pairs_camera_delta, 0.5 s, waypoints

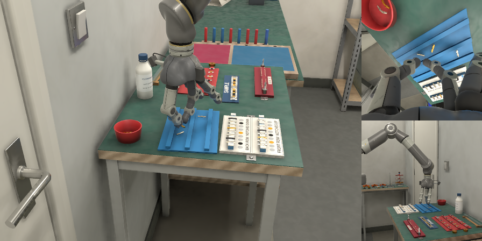R 3 -9 997, 1 87 49, 63 -38 68, 5, tips 0 -15 176, 30 123 159, 0 13 178, -30 125 157. Base. Camera 536, -1 -87 -49

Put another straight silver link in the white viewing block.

position x=-1 y=+23 z=+13 rotation rx=+0.1 ry=-0.3 rz=+0.1 grip=+1 thumb thumb_x=+0 thumb_y=+0 thumb_z=+0 index index_x=+0 index_y=+2 index_z=-2 middle middle_x=+0 middle_y=+0 middle_z=+0 ring ring_x=+0 ring_y=+0 ring_z=-1 | base forward=+0 left=+0 turn_left=+0.0
